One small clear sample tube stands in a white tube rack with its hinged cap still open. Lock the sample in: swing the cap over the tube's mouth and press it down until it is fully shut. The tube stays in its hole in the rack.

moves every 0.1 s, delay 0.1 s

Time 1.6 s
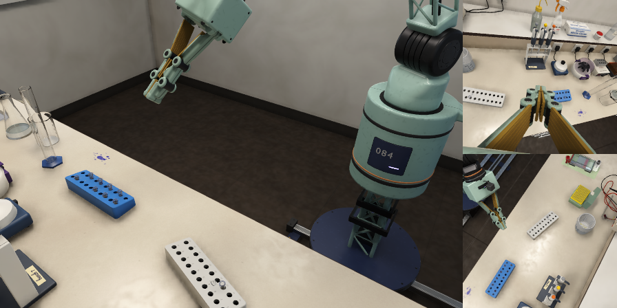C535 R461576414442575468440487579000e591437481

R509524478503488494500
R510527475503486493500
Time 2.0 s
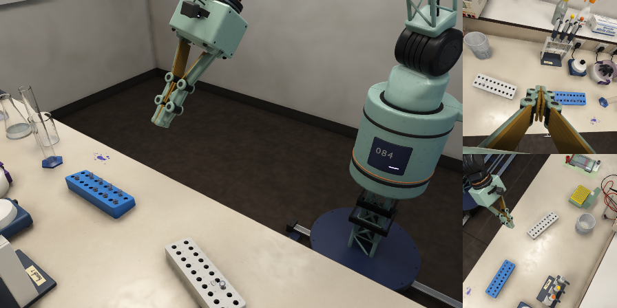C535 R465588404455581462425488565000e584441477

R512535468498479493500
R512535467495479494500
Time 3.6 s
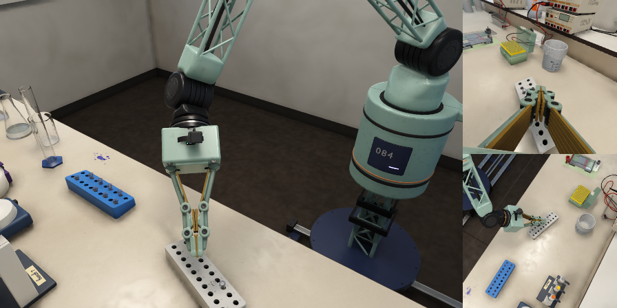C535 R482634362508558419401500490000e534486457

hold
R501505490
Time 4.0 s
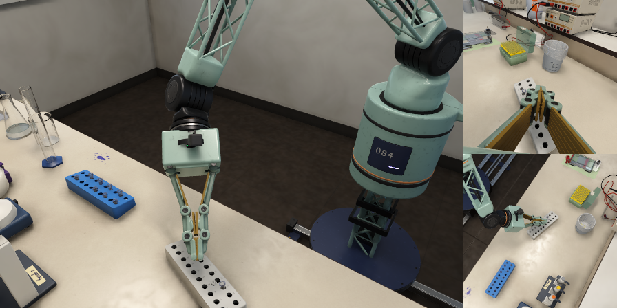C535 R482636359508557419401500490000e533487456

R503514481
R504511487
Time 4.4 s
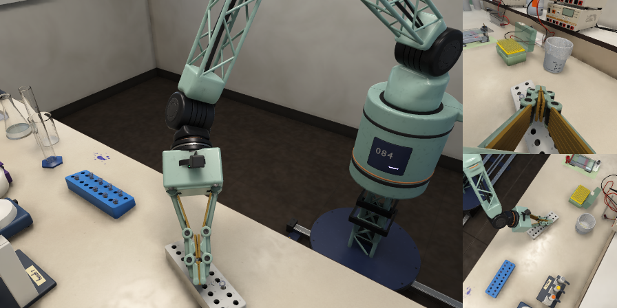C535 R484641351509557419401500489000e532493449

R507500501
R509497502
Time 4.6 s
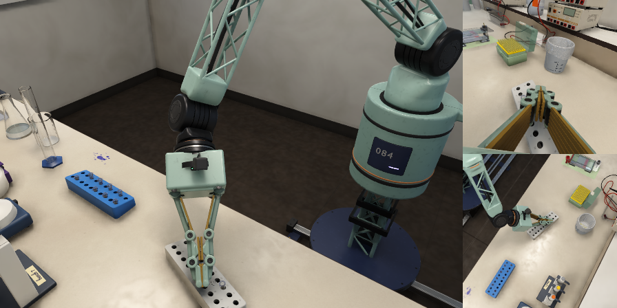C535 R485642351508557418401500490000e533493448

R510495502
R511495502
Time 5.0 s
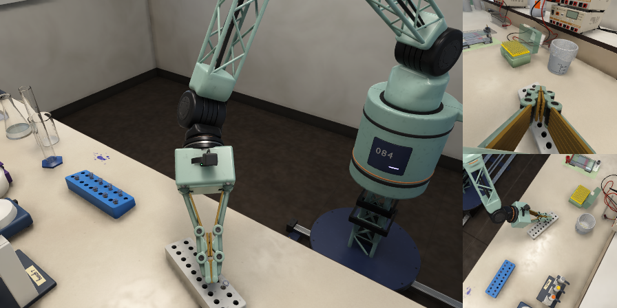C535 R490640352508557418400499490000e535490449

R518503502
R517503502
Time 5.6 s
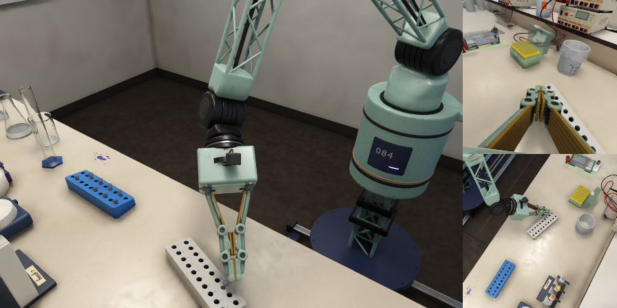C535 R501641353507557418400499490000e539486447

R503507501
R496506500
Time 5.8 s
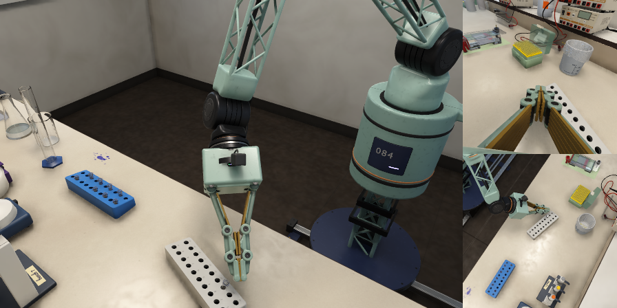C535 R503642353507557418400499490000e539486447

R492502499
R491500498
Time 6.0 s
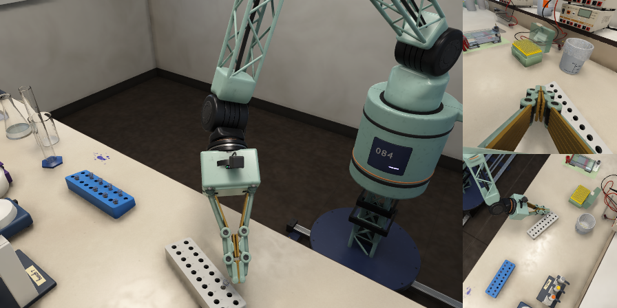C535 R501643353508557418401499490000e538487447

R493499498
R496496499
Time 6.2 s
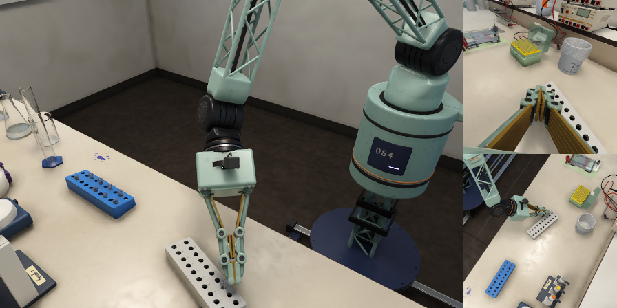C535 R499643352508557418401500490000e537488447

R499493500
R500491501
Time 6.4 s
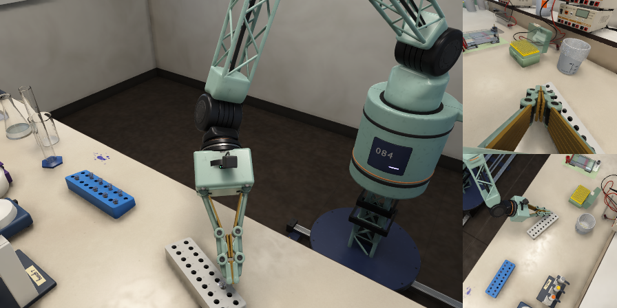C535 R499642352508557419401500490000e537488447

R499491500
R494495500
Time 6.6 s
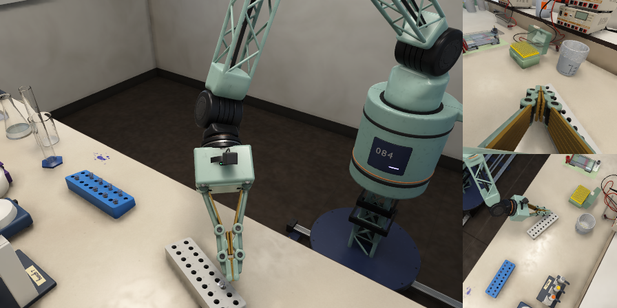C535 R499640353508557419401500490000e538486448

R490500499
R492504500
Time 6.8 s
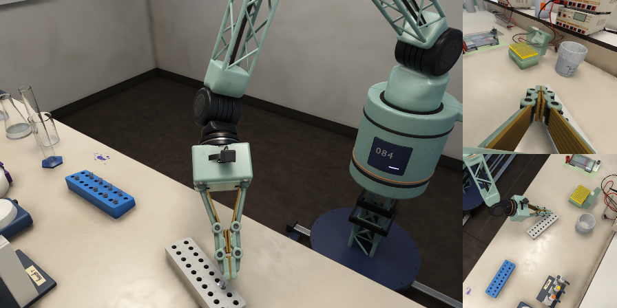C535 R497639352508558419401500490000e539486448

R498506500
R500507500500500500500
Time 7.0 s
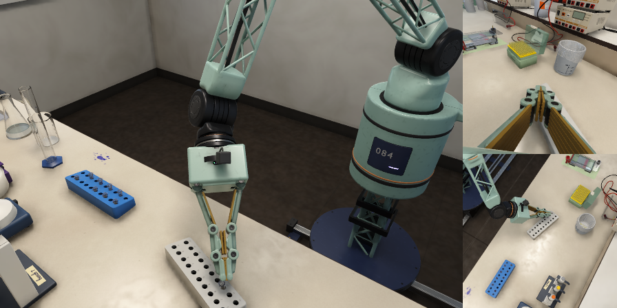C535 R496640352509558419401500489000e537487448

R500507500
R500508500
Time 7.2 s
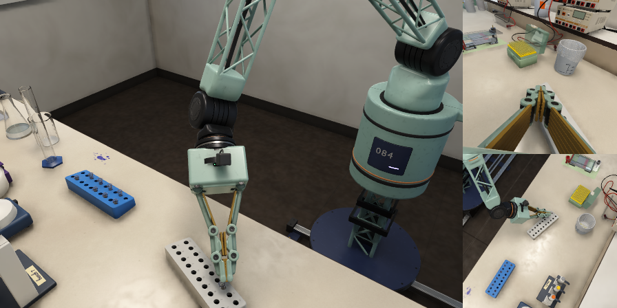C535 R496641352509557418401500489000e537488448

R500510500
R500509499
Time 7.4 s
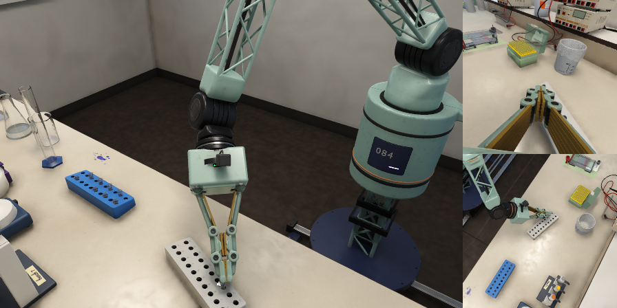C535 R496642353509557418401500489000e536489448

R500509500
hold
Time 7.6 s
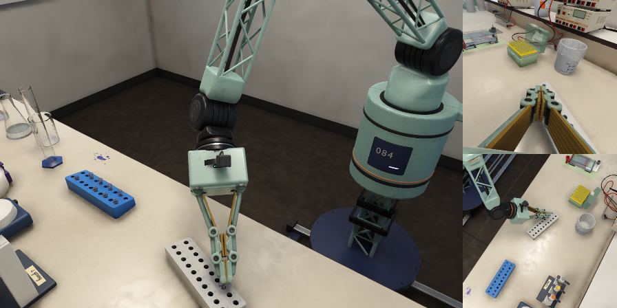C535 R496642353509557418401500489000e536489448

hold
hold
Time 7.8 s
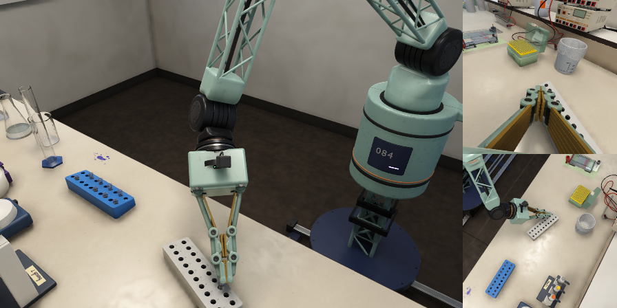C535 R496643353509557418401500489000e535490448

hold
R500503499
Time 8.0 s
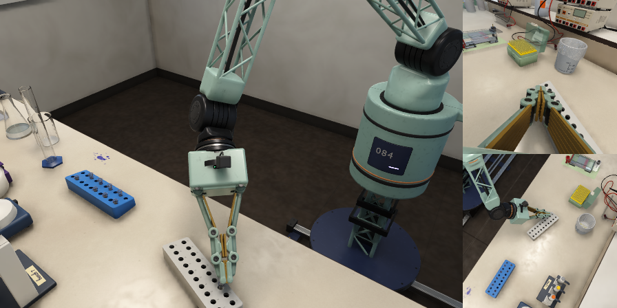C535 R496643353509557418401500489000e535490448

R500499500
R502494500
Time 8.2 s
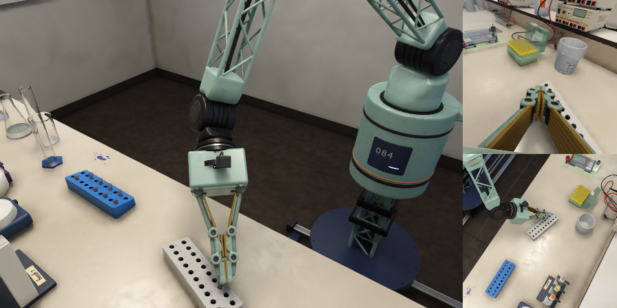C535 R496643353509557418401500489000e536489448

R505491501
R509491501
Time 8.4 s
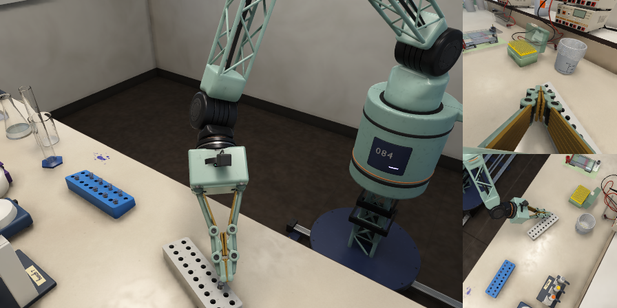C535 R496641353509557419401500490000e537488448

R510493501
R509497501
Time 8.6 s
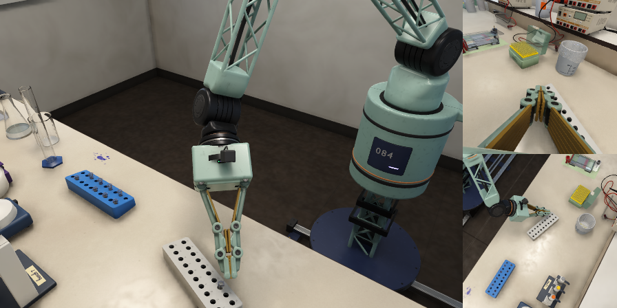C535 R499639353508558419401500490000e538486448

R506501501
R503501500
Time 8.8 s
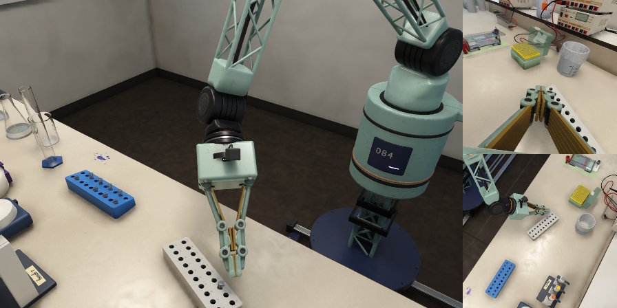C535 R500639354508558419401500490000e540485448

hold
hold
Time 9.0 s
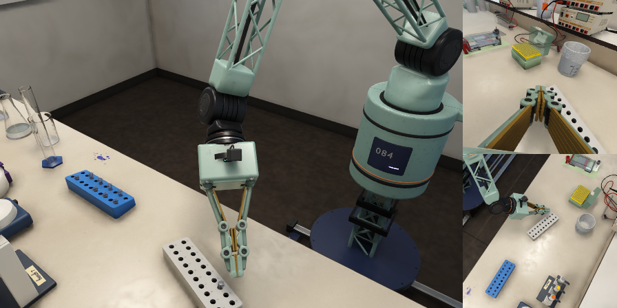C535 R501639353508558419401500490000e540485448

hold
R500505500
R499509499
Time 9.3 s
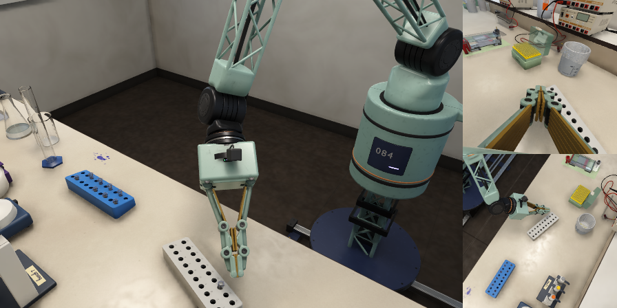C535 R501639353508558419401500489000e540485448

R499512499
R500511500
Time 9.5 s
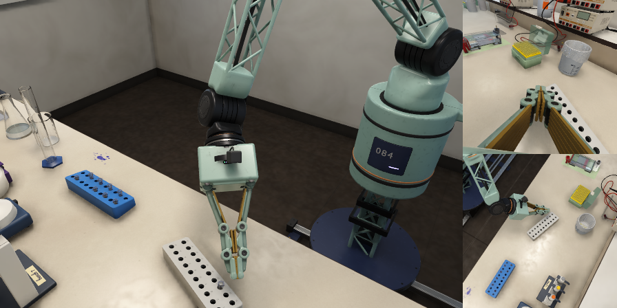C535 R501641353509558419401500489000e539486448

R497506500
R493502499
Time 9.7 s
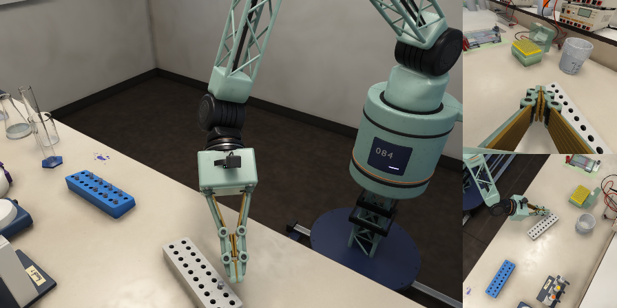C535 R501643353509558419401500489000e537488447

R491500499
R493500499
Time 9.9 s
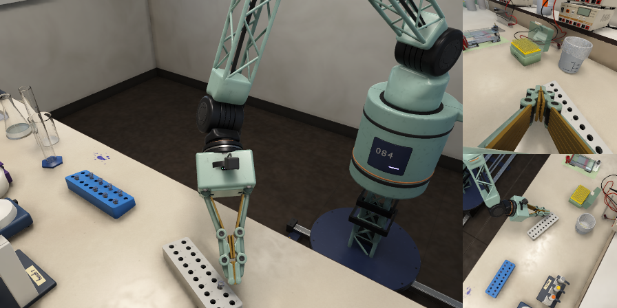C535 R499644353509557419401500489000e537489447

R497495499
R499489499
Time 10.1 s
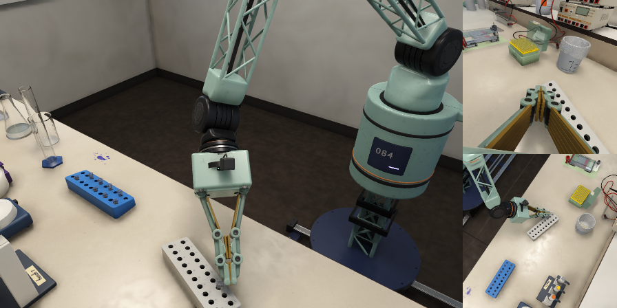C535 R498644353509558419401500489000e536489447

R500488500
R499491500
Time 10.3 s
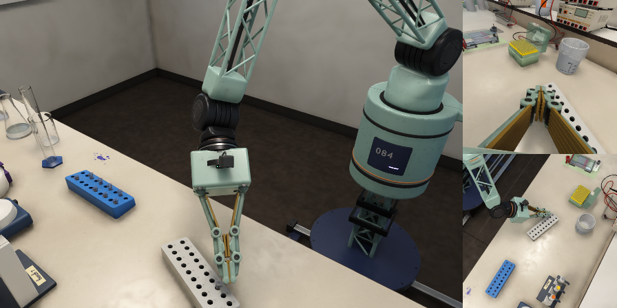C535 R497642353509557419401500489000e537488448

R494495499
R489498499
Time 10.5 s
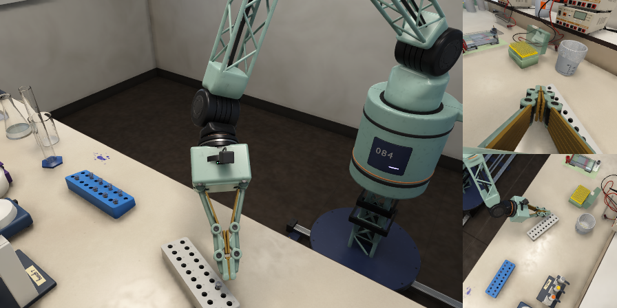C535 R497640353508558419401500490000e538486448

R491501499
R497501500
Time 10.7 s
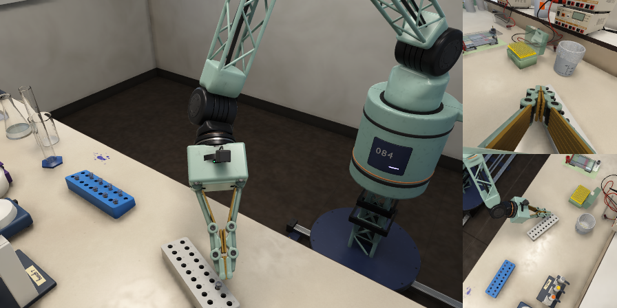C535 R495639352509558419401500489000e538487449

hold
hold
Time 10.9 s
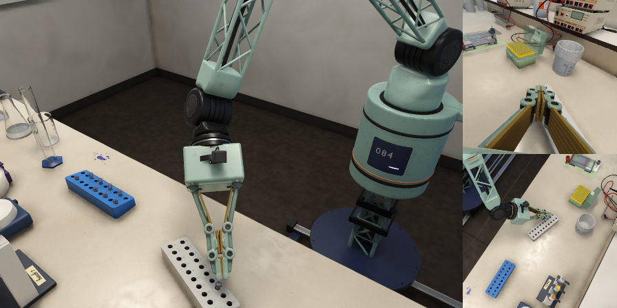C535 R494639352509558419401500489000e537487449

R501500499499500504500
R501501498499500509500
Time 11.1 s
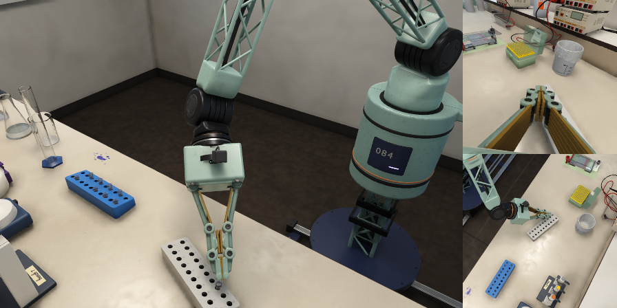C535 R494639352509558419401500489000e537487449

R502502499499501511500
R502503500499501510500
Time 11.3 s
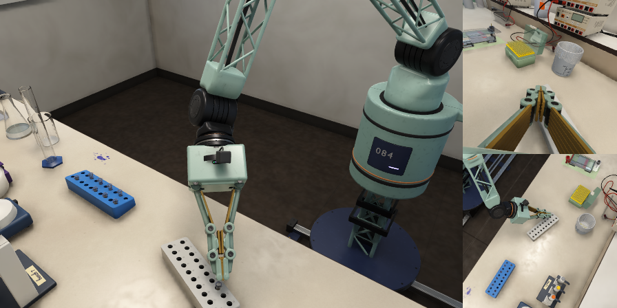C535 R494640352505557418401493489000e538487448

R501504500
R499506500
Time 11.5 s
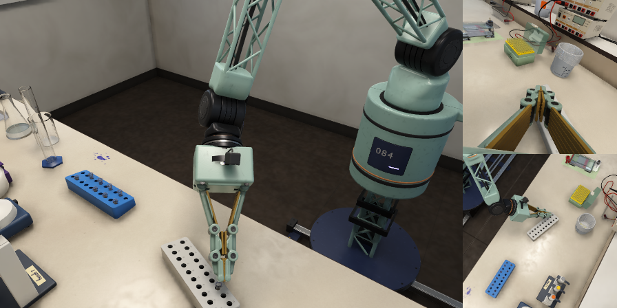C535 R495640352500557418402486490000e539486447

R499507500500499500500
R499506500
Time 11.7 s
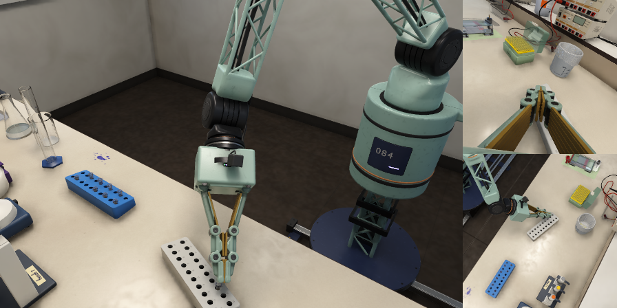C535 R495641352499557418402484490000e539486447

R499505499
R500505500
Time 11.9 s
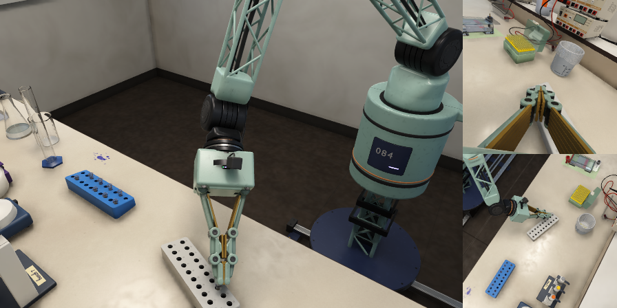C535 R494643352500556417402484489000e538488446

R500507500
R499508499
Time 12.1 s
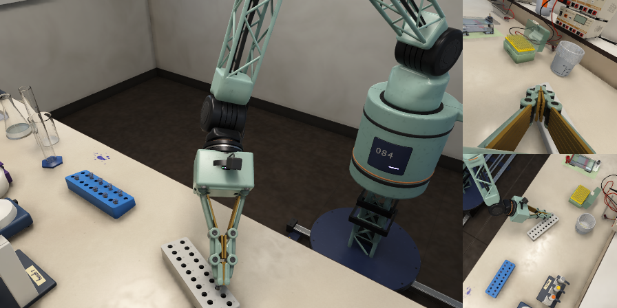C535 R494643352500556417402484489000e538488446

hold
hold
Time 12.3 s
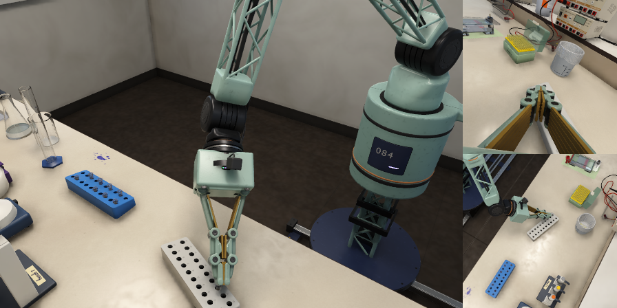C535 R494643352500556417402484489000e537488446

R499509499
R499511499
hold
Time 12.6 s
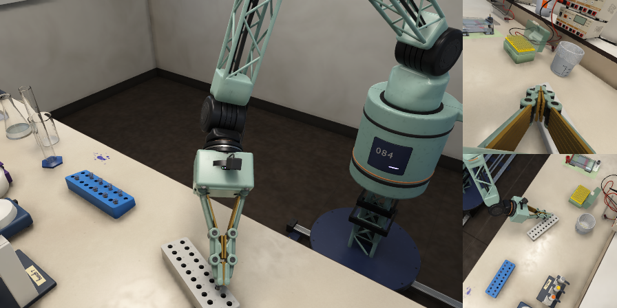C535 R494643352500556417402484489000e537489446

hold
R500505499
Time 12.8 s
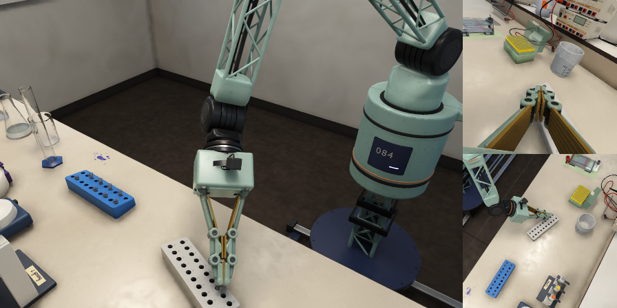C535 R494643352500555417402484489000e537489446

R500499499
R501492500
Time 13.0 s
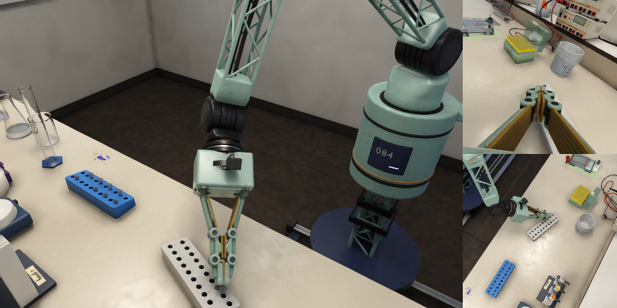C535 R494643352500555417402484489000e537489447

R501483503500500500540
R500474509500500498540
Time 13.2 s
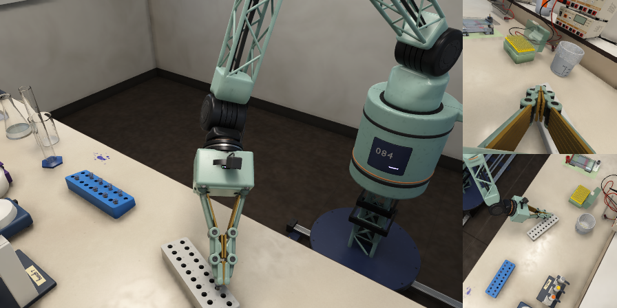C535 R494642352500556417402484489000e538487447

R498468515501500496540
R496464522501500495540
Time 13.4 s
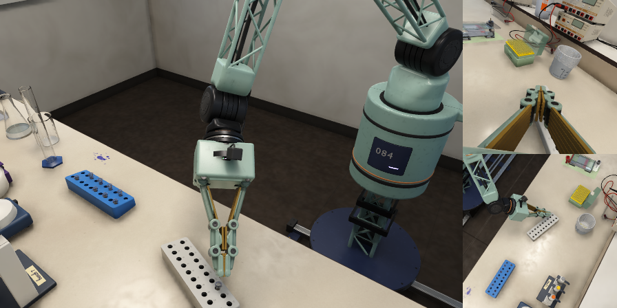C535 R495636354500556417402485490000e541483449

R496462526501500493540
R496464529501499493540
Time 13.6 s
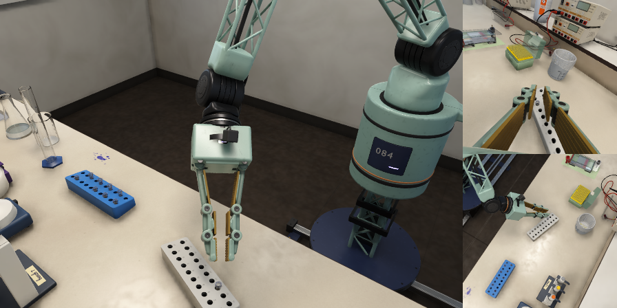C535 R494628358502557418401489490026e544477455

R496468529501499494540
R496475526500499495540
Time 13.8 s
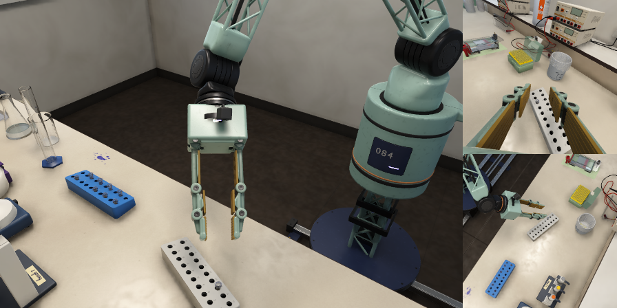C535 R493620364505558418401494490055e546471461

R497483519500499496540
R498491513500499497540
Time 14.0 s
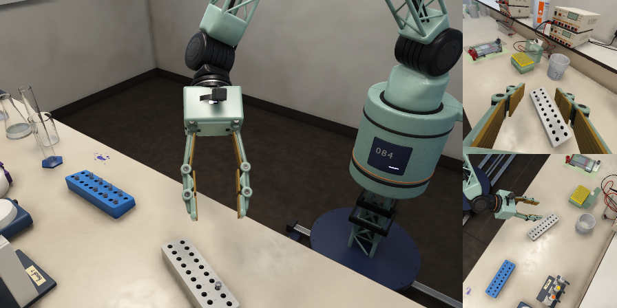C535 R492614371506558419401497490084e548468466

R499494508500499499540
R499498503500500500540
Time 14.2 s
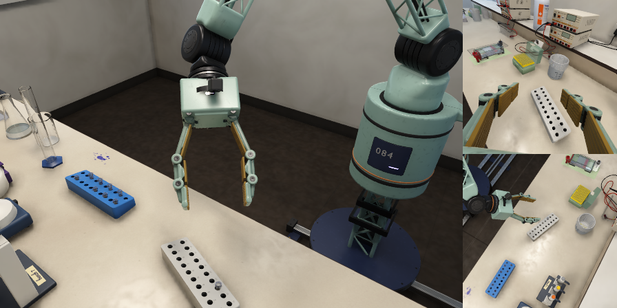C535 R492612374508558419401500490113e548467469

R500500501500500500540
R500500500500500500535
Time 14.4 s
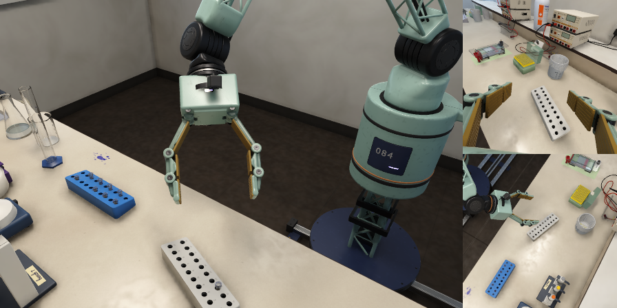C535 R492611375508558419401499490141e549466469

hold
hold
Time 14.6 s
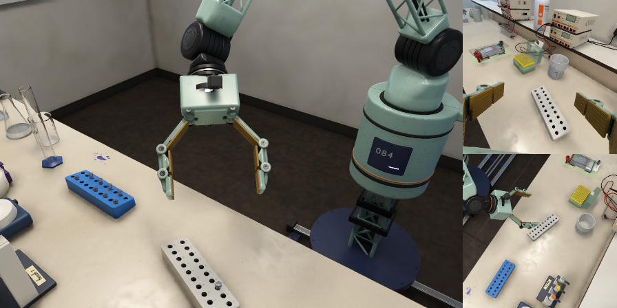C535 R491611375508558419401499490170e549466469

hold
hold
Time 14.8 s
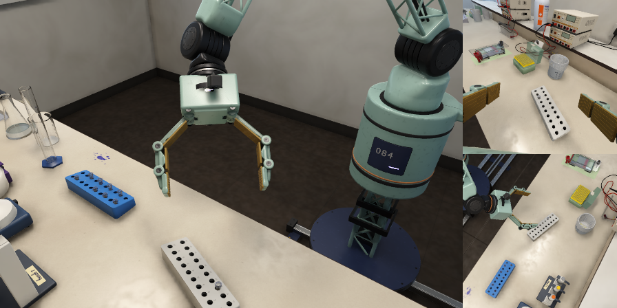C535 R492611375508558419401499490176e549466469

hold
hold
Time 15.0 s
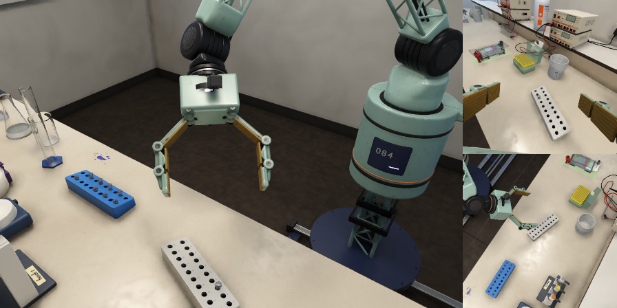C535 R492611375508558419401499490176e549466469

hold
hold
